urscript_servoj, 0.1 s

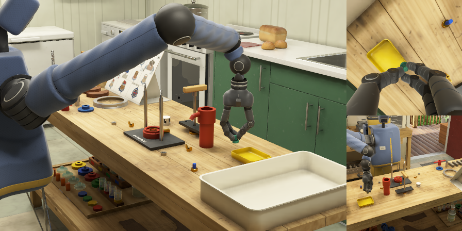R joints 132 40 -136 95 -71 30 -5, 800 -378 97, -2 1 -100, -79 61 2, 0, tips 0 -10 175, 15 14 178, -15 2 174. Torso joints 447. Camera -332 -1966 742, 46 84 -28, 88 -48 0
servoj([2.3016, 0.6922, -2.3747, 1.6641, -1.2449, 0.5218, -0.0813])
rq_move(255)
set_thumb([0.000, -0.010, 0.175])
set_index([0.015, 0.014, 0.178])
set_middle([-0.015, 0.002, 0.174])
set_torso([0.447])

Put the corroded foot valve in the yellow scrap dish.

servoj([2.2730, 0.6671, -2.4010, 1.5638, -1.2358, 0.5303, -0.1529])
set_thumb([0.000, 0.005, 0.169])
set_index([0.015, -0.008, 0.169])
set_middle([-0.015, -0.001, 0.172])
